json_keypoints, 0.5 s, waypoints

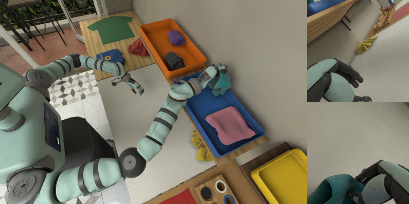R 813 -103 1266, 94 3 -35, 35 1 94, 4, tips 14 34 102, 18 51 105, 3 50 105. L 529 172 901, 13 -24 -96, -69 68 -26, 29, tips 12 -19 104, 18 -60 106, 3 -60 105. Base. Camera 405 -358 1696, 21 46 -86, 92 -39 1
{"right": {"points": [700.6, -107.0, 1307.9, 808.8, -103.4, 1254.9, 817.1, -103.3, 1277.0], "thumb": [13.6, 34.4, 101.9], "index": [18.3, 51.2, 105.3], "middle": [2.8, 50.0, 105.4]}, "left": {"points": [513.6, 200.9, 1016.7, 512.3, 188.3, 894.9, 545.8, 155.3, 907.8], "thumb": [12.2, -18.7, 104.5], "index": [17.6, -60.2, 105.7], "middle": [3.0, -60.0, 105.3]}, "base": [0.0, 0.0, 0.000]}

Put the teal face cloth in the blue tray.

{"right": {"points": [660.0, -107.5, 1278.5, 738.5, -102.0, 1187.3, 752.5, -101.9, 1201.6], "thumb": [14.7, 48.1, 96.4], "index": [17.1, 36.6, 99.3], "middle": [3.5, 43.4, 102.3]}, "left": {"points": [513.3, 200.7, 1016.8, 512.4, 188.0, 895.1, 545.4, 155.4, 907.7], "thumb": [12.4, -19.1, 104.5], "index": [17.6, -60.3, 105.6], "middle": [3.0, -60.1, 105.3]}}
